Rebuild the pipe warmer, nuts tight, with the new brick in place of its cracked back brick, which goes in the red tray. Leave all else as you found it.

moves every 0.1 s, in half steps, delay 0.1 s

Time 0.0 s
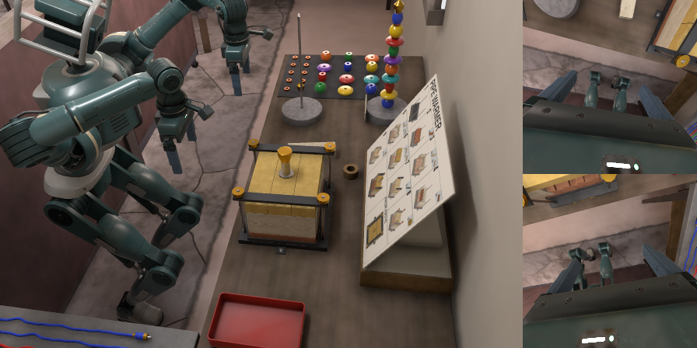C542 R443677464500600500481500402110e377632430 L475679542499600500481500402110e442635609

hold
R500496500 L500496500
R500484500e500484500 L500484500e500484500
R500468500e500466500 L500468500e500466500
R500454500e500456500 L500454500e500456500
R500446500e500454502 L500446500e498454498
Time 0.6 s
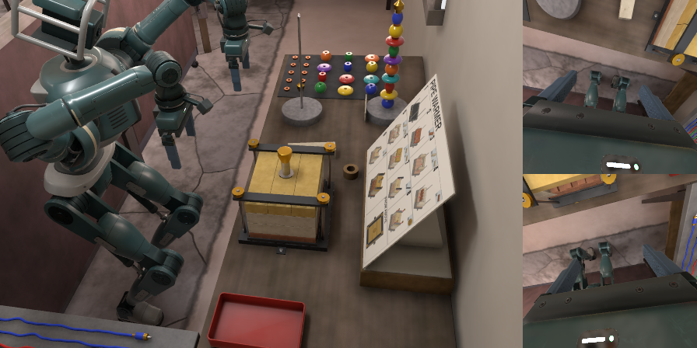C542 R443672464500600500481500402110e377628430 L475674542500600500481500402110e441631608

R500448500e500454502 L500448500e498454498
R500458500e500458500 L500458500e500458500
R500462500e500460500 L500462500e500460500
R500462500e500460500 L500462500e500462500
R500460500e500460500 L500460500e500460500
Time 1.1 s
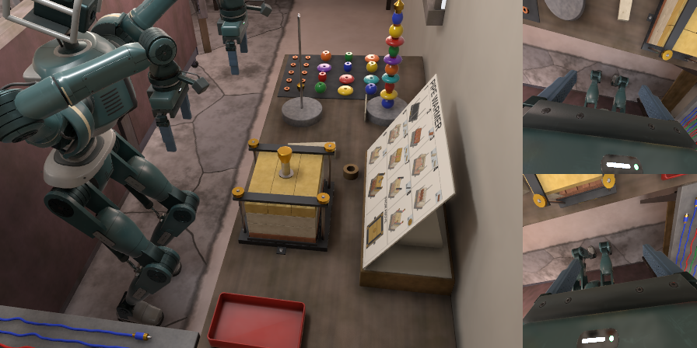C542 R443660464500600500481500402110e377616430 L475661542499600501481500402110e441619608

R500462500e500460500 L500464500e500460500
R500472500e500464496 L500472500e502464502
R500488500e500478496 L500486500e502478504
hold
hold
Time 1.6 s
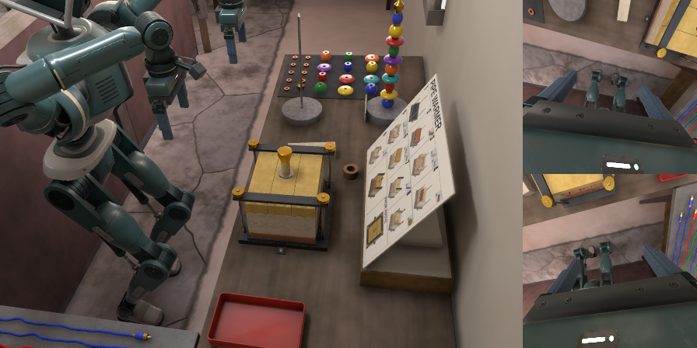C542 R443653464500600500481500402110e377607430 L474654542500600500481500402110e442610609

hold
hold
hold
B503497500
B509493500
B516487499
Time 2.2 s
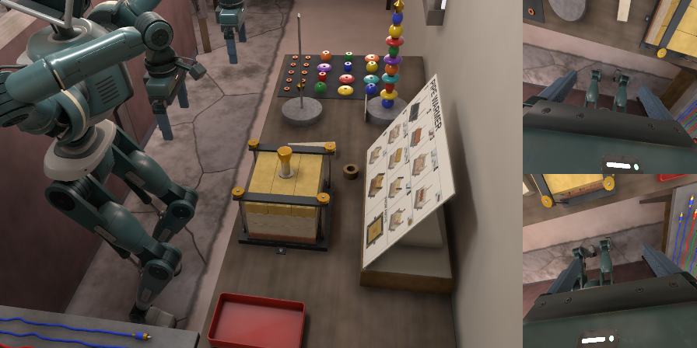C542 R443652464500600500481500402110e377607429 L475654542500600500481500402110e442610608

B523481499
B529476499
B534472498
B538469498
B541467498
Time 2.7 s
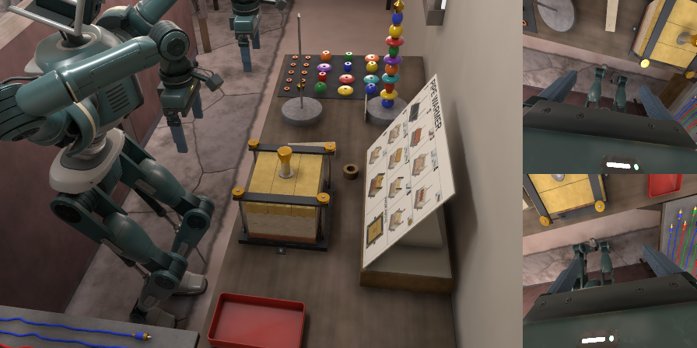C542 R453652451500600500480500402110e387607416 L486654528500600500481500402110e453610595

B543465498
B543465498
B543465498
B541466498
B539468498
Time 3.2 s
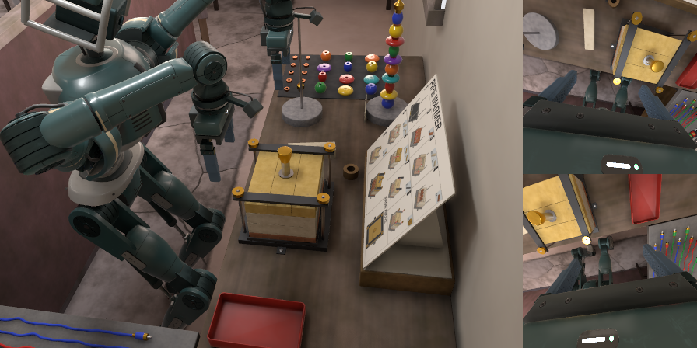C542 R472653427500600500479500402110e406607393 L505654504499600501480500402110e473610571

B535471499
B530475499
B525480499
B519485499
B512491499
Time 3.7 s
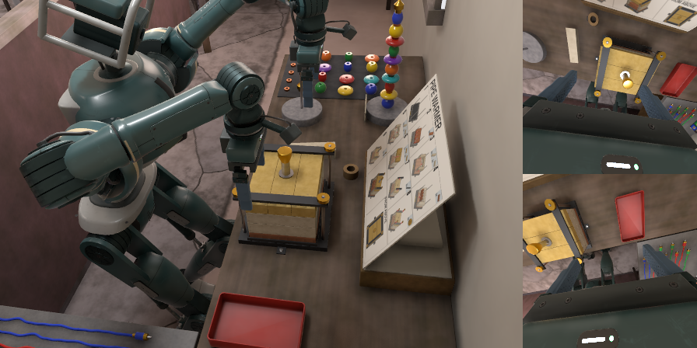C542 R487653408500600500479500402110e420607374 L520654485499600501480501402110e488610552

B505496500
hold
hold
hold
hold
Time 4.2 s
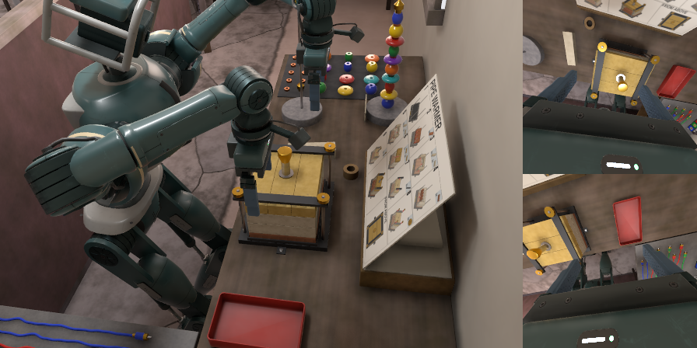C542 R489652405500600500479500402110e422607371 L522654482499600501480500402110e491610549

E500501
E495515
E487538
E481558
E481558
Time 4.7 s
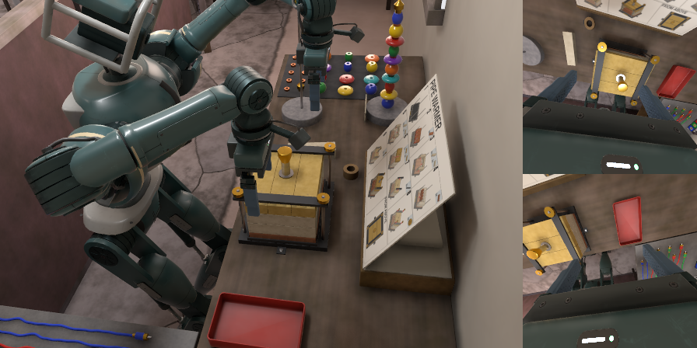C542 R489653405500600500479500402110e422607371 L522654482500600501480500402110e491610549

hold
hold
hold
hold
hold
hold
